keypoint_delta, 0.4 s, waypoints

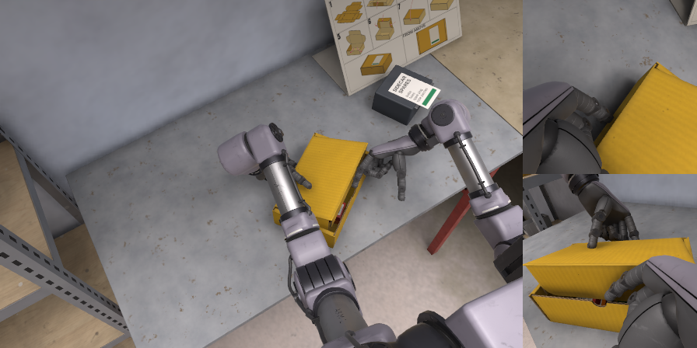R 193 941 495, -26 69 -68, -88 11 45, 66, tips 15 -12 123, 25 95 126, 5 43 75, -11 40 66, -27 38 59. L 16 957 543, 75 63 -23, 27 -60 -75, 67, tips 15 9 124, 25 -101 126, 5 -44 74, -11 -40 66, -27 -38 59. Base. Camera 1028, -7 86 50, 100 8 0

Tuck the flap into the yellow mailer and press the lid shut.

R510497495504500498496500502t500500500i501506499m500500499r500500500l500500500 L507497482495533541497494522t495482503i500504501m500500499r500500500l500500499 B500500500
